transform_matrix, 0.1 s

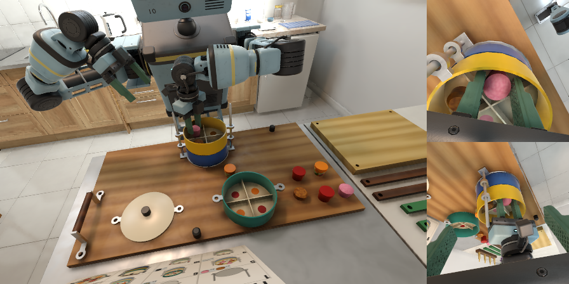R 352 -184 1139, 16 50 -85, -95 30 0, 110. L 385 -33 978, 0 1 -100, -69 72 1, 32. Base. Camera 973 -30 1410, -75 8 -66, 16 98 -7
right matrix: -0.258 -0.953 0.159 0.352 -0.814 0.303 0.496 -0.184 -0.521 -0.001 -0.854 1.139; gripper: 0.110
left matrix: -0.724 -0.689 -0.002 0.385 -0.689 0.724 0.007 -0.033 -0.003 0.006 -1.000 0.978; gripper: 0.032
base: 0.000 0.000 0.000

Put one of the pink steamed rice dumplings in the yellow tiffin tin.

left matrix: -0.725 -0.689 -0.002 0.385 -0.689 0.725 0.007 -0.033 -0.003 0.006 -1.000 0.971; gripper: 0.030
